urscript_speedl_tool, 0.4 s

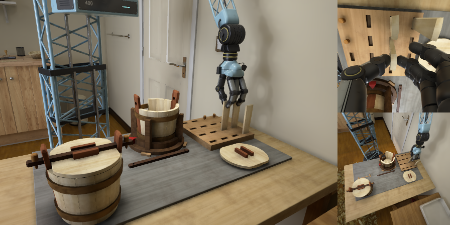R 269 294 1000, 4 100 -5, 49 -6 -87, 8, tips 0 -17 177, 30 37 178, 0 14 178, -30 36 178. Base. Camera 471, 1 34 94, 100 -3 0

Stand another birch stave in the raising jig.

speedl(in_tool([-0.035, 0.000, -0.213, 0.03, -0.06, 0.98]), a=5)
rq_move(255)
set_thumb([0.000, 0.000, 0.000])
set_index([0.000, 0.000, 0.000])
set_middle([0.000, 0.000, 0.000])
set_ring([0.000, 0.000, 0.000])
set_base([0.000, 0.000, 0.000])
